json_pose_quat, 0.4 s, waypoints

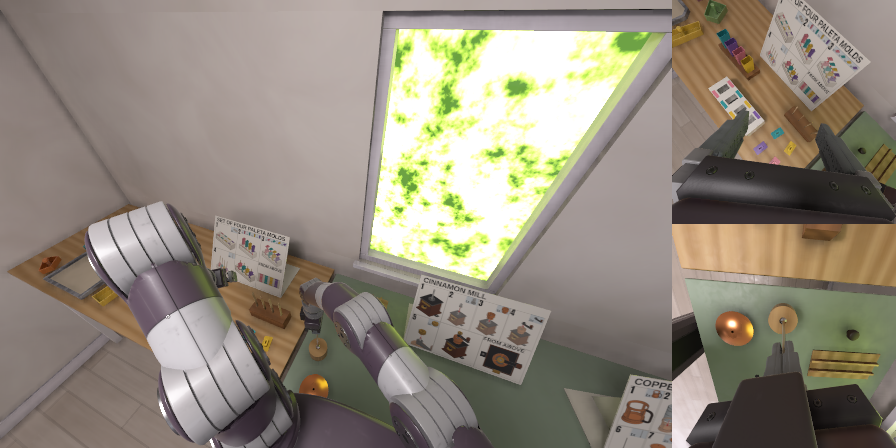R 370 248 1041, -1 0 -100, 97 26 0, 5. L 294 533 1263, 46 41 -79, 65 -76 -2, 94. Base. Camera 21 36 1865, 71 28 -65, 37 -93 0
{"right": {"position": [0.370, 0.248, 1.041], "rotation": [0.002, -0.608, -0.794, 0.001], "gripper": 0.005}, "left": {"position": [0.294, 0.533, 1.263], "rotation": [0.118, -0.889, -0.324, -0.300], "gripper": 0.094}, "base": [0.000, 0.000, 0.000]}

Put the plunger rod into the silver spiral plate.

{"right": {"position": [0.377, 0.229, 1.091], "gripper": 0.000}, "left": {"position": [0.293, 0.533, 1.264]}}
